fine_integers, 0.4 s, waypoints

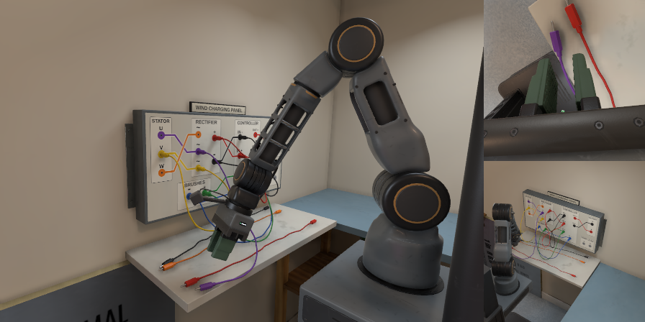R 375 230 81, 16 40 -90, 93 -36 1, 21. Base. Camera -62 615 378, 69 -71 -15, -72 -70 3
37503,22998,8134,-23415,-16172,-5424,2066,0,0,0

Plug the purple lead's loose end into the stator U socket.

36732,24338,5214,-22792,-16986,-5172,2066,-3,0,-4
